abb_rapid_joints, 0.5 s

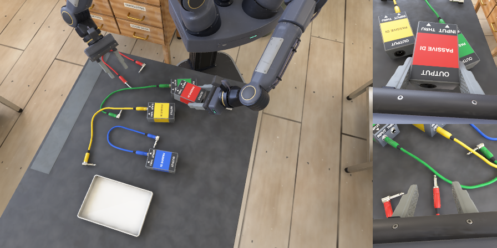R joints 84 23 -14 104 50 72 27, 182 -537 66, 67 29 -68, 39 -92 0, 54. L joints -35 81 4 48 33 73 72, 397 -299 79, -56 -55 -62, -70 71 0, 65. Torso joints 499. Camera 726 -466 766, -33 13 -93, 35 94 1
T_ROB_R: MoveAbsJ [83.5,22.8,-13.9,104.4,50.4,71.7,27.3], vmax, fine, tool0;
T_ROB_R: g_MoveTo 53.5;
T_ROB_L: MoveAbsJ [-35.5,80.6,4.2,48.2,33.1,72.6,71.9], vmax, fine, tool0;
T_ROB_L: g_MoveTo 64.9;
Set_torso [498.9];

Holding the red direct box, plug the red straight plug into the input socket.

T_ROB_R: MoveAbsJ [84.2,25.6,-12.6,104.2,51.0,69.1,25.9], vmax, fine, tool0;
T_ROB_R: g_MoveTo 31.9;
T_ROB_L: MoveAbsJ [-35.4,80.5,4.2,48.2,33.2,72.8,71.9], vmax, fine, tool0;
T_ROB_L: g_MoveTo 54.9;
